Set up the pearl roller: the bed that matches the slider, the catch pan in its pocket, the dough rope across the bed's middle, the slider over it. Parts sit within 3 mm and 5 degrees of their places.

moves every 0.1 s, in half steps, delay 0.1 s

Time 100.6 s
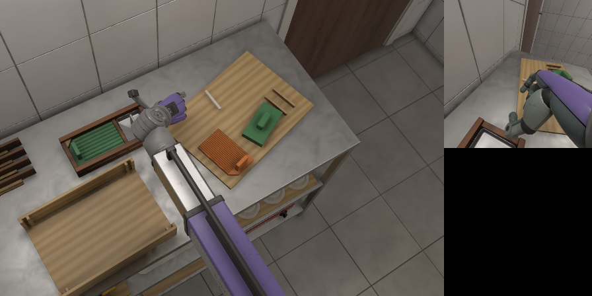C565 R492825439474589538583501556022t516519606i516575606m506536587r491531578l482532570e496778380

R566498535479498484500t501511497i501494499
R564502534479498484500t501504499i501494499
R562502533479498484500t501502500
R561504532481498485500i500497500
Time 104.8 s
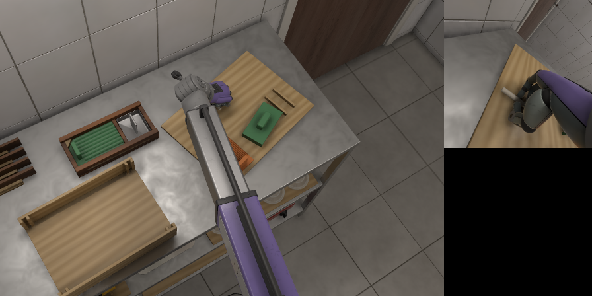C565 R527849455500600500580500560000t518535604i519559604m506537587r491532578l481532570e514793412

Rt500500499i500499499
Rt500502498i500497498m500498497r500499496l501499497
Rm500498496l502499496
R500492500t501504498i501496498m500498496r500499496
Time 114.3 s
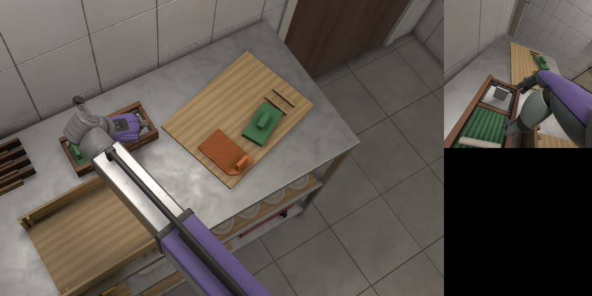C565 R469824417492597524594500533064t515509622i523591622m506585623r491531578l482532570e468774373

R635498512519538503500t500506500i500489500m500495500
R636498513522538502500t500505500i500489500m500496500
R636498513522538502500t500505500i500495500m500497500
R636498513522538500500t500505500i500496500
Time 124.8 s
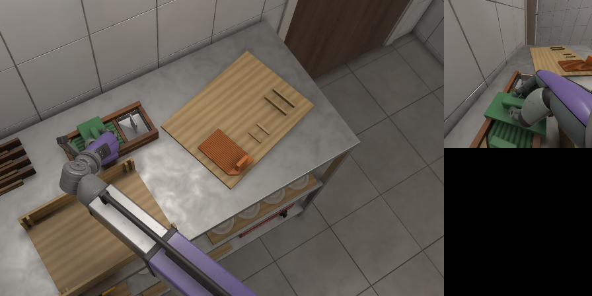C565 R444831413464573558585500553017t515531622i523563623m506563622r492529565l484531556e458791351

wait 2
Rt501509497i500495499m500496498
Rt499500500i499500500m499500500r500500501
Rt500499500i500501500m500501500r500499500
Rr500500499
Rt500499500i500501500m500501500r500500499
Ri500501500m500502500
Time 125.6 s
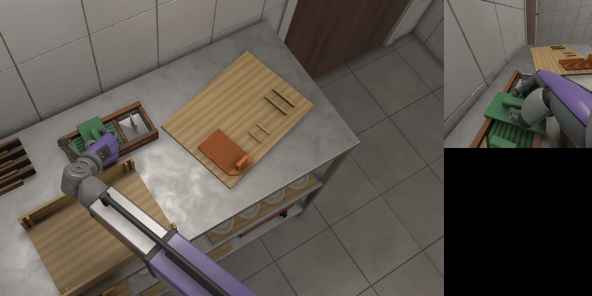C565 R444831413464573558585500553021t515529622i523565623m506565622r493529565l484531556e458792351

Rt500496500i500505500m500505500
Ri500504500m500506500
Ri500502500
Rm500505501
R503488499t500497500i500502500m500506501r500500503l500499503
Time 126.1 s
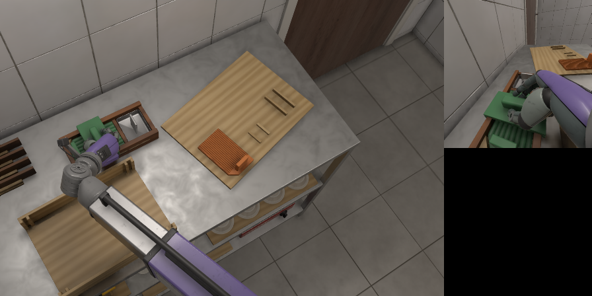C565 R444831413464573558585500553029t515526622i523569623m506570622r493529565l484531556e458792351

R503468499t500496500i500504500m500507501r499500503l499500505
R503444499502500501500m500504500r499502509l499501510
R503428499m501500500l499500507
R509418489r500501505l500500504
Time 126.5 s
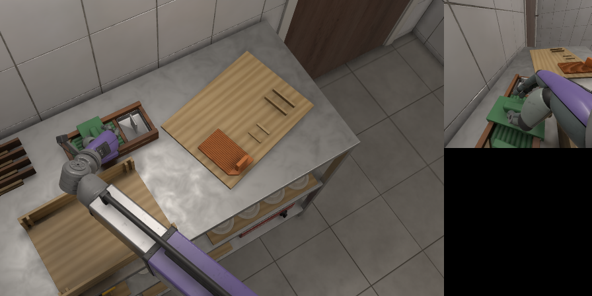C565 R444823413464573559585500553037t515522622i523572623m506575623r492530573l483531564e459784351

R521418475i501501500m500498500r500501503l500500505
R538426455t500496500i501504500m500502500r500501503l500501505
R552442438t500493500i500508500m500506500l500501505
R560452429t500490500i500510500m500510500r499501502l500501502
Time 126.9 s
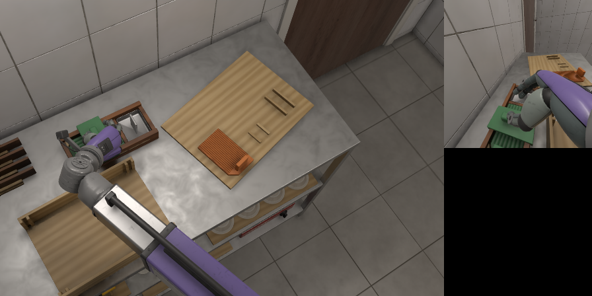C565 R450809406464573559585500553042t515519622i524576623m506576623r492531577l482532569e465773343

R560460429t500489500i500511500m500511500l500501502
R550468440t500489500i500509500m500510500
R540476452i500507500m500507500
R527484470
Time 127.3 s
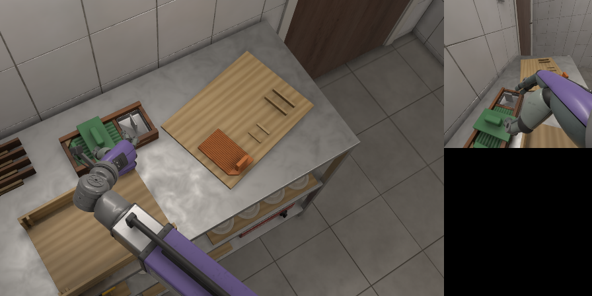C565 R459803394464572559585500553067t515506622i524588623m506589623r491532579l482532570e475767332

R514492485
hold
hold
hold
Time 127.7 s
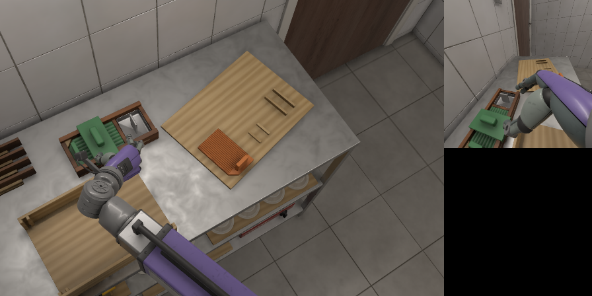C565 R461802392464572559585500553070t515505622i524590623m506590623r491532579l482532570e477766330

hold
hold
hold
hold
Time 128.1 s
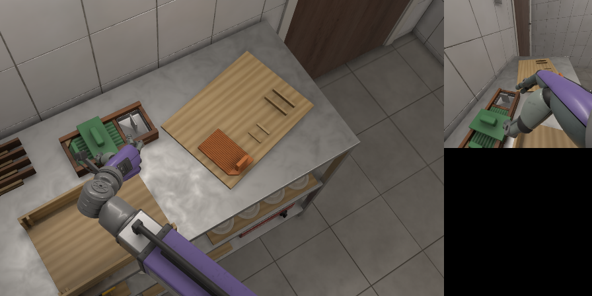C565 R461802392464572559585500553070t515505622i524590623m506590623r491532579l482532570e477766330

hold
hold
hold
hold
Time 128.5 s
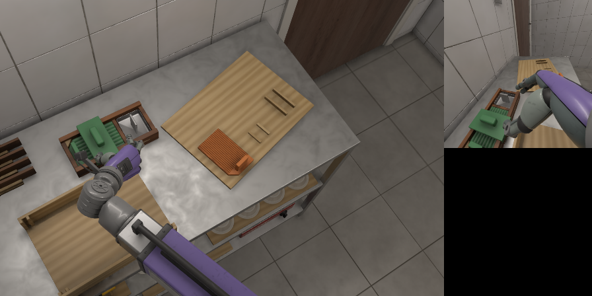C565 R461802392464572559585500553070t515505622i524590623m506590623r491532579l482532570e477766330

done
